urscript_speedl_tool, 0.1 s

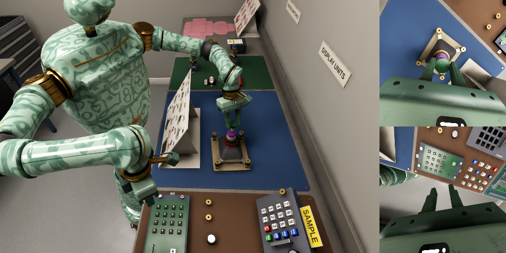R -140 536 274, 0 100 0, 47 0 -88, 30. L 145 641 637, 10 96 -24, -93 0 -38, 35. Base. Camera 848, -4 71 70, 100 5 0

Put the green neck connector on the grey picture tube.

speedl(in_tool([0.000, 0.000, 0.000, 0.00, 0.00, 0.00]), a=5) # right
rq_move(186) # right
speedl(in_tool([0.002, 0.002, 0.011, 0.00, 0.00, 0.00]), a=5) # left
rq_move(199) # left
set_base([0.000, 0.000, 0.00])
